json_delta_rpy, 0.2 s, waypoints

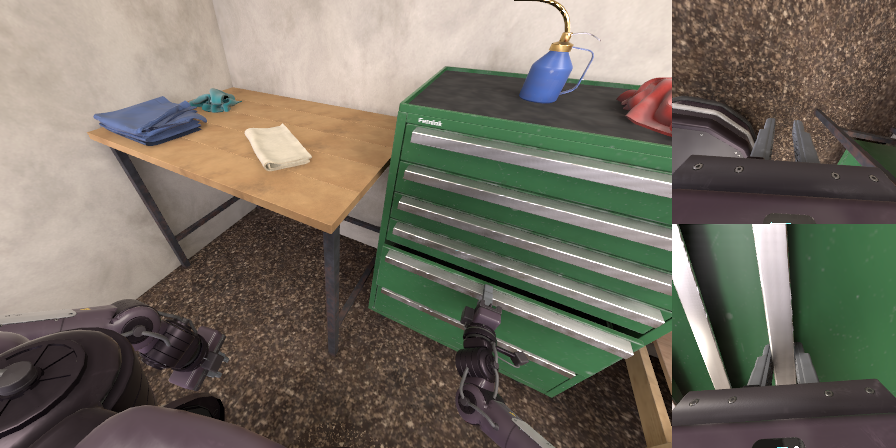R 677 -120 542, 100 0 0, 0 0 -100, 24. L 206 404 481, 19 0 -98, 96 20 19, 22. Base. Head 29 41. Camera 129 42 1149, 66 36 -66, 48 -88 0

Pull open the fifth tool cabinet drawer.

{"right": {"position": {"x": -1.9, "y": -0.3, "z": 3.1}, "rotation": {"roll": -0.1, "pitch": 0.0, "yaw": 0.0}, "grip": 0.00}, "left": {"position": {"x": -0.3, "y": 0.0, "z": 0.2}, "rotation": {"roll": 0.0, "pitch": -0.1, "yaw": 0.0}}, "base": {"forward": 0.2, "left": 0.0, "turn_left": 0.0}, "head": {"pan": -0.1, "tilt": 0.0}}
